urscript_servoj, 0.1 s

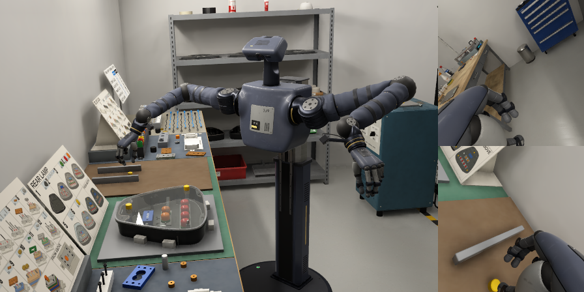R joints 75 99 -88 107 71 -43 29, 446 -537 86, 0 0 -100, 98 -21 0, 31, tips 15 24 124, 24 70 125, 7 69 125, -10 40 66, -22 39 59. L joints 51 121 -62 132 49 -68 94, 331 573 182, 9 16 -98, -49 -85 -19, 27, tips 15 -26 124, 23 -68 126, 6 -67 126, -10 -40 66, -21 -39 60. Torso joints 702. Base. Camera 1558 1124 734, -69 -66 -29, -68 73 -4
servoj([1.3109, 1.7282, -1.5326, 1.8694, 1.2370, -0.7586, 0.5114]) # right
rq_move(173) # right
set_thumb([0.015, 0.024, 0.124]) # right
set_index([0.024, 0.070, 0.125]) # right
set_middle([0.007, 0.069, 0.125]) # right
set_ring([-0.010, 0.040, 0.066]) # right
set_little([-0.022, 0.039, 0.059]) # right
servoj([0.8930, 2.1051, -1.0873, 2.3117, 0.8476, -1.1786, 1.6342]) # left
rq_move(184) # left
set_thumb([0.015, -0.026, 0.124]) # left
set_index([0.023, -0.068, 0.126]) # left
set_middle([0.006, -0.067, 0.126]) # left
set_ring([-0.010, -0.040, 0.066]) # left
set_little([-0.021, -0.039, 0.060]) # left
set_torso([0.702])
set_base([0.000, 0.000, 0.0000])

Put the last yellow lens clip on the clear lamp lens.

servoj([1.3057, 1.7500, -1.5378, 1.8560, 1.2676, -0.7400, 0.4673]) # right
set_thumb([0.015, 0.023, 0.124]) # right
set_ring([-0.010, 0.040, 0.065]) # right
set_little([-0.021, 0.039, 0.059]) # right
servoj([0.8929, 2.1043, -1.0868, 2.3107, 0.8479, -1.1792, 1.6337]) # left
set_thumb([0.015, -0.025, 0.125]) # left
set_index([0.023, -0.067, 0.126]) # left
set_middle([0.007, -0.067, 0.126]) # left
set_little([-0.021, -0.039, 0.059]) # left
